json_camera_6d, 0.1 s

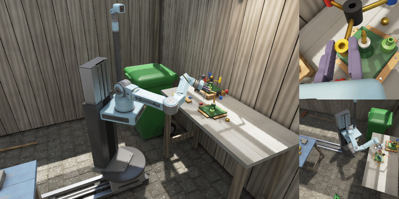R 455 -73 1520, 89 43 -12, -33 45 -83, 20. Base. Camera 832, 0 -88 -48
{"arm": {"position": [0.455, -0.073, 1.520], "rotation": [0.306, -0.781, -0.545, -0.329, 0.451, -0.830], "gripper": 0.020}, "base": [0.000, 0.000, 0.000]}

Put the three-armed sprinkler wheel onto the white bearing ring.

{"arm": {"position": [0.443, -0.071, 1.519], "rotation": [0.295, -0.782, -0.549, -0.337, 0.453, -0.826], "gripper": 0.000}, "base": [0.000, 0.000, 0.000]}
